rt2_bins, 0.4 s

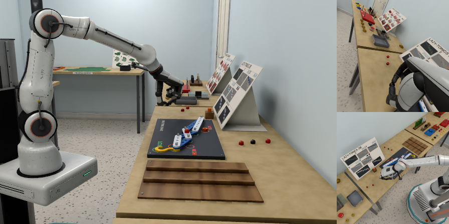R 345 531 50, 3 6 -100, 41 91 7, 3, tips 25 49 154, 26 82 156, 9 64 90, -15 60 80, -31 60 72. Base. Camera 937 -797 372, -40 89 -24, 91 41 1

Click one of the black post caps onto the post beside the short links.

0 171 71 129 127 129 108 255 128 128 128 128 128 128 128 128 128 128 128 128 128 128 128 128 128 128
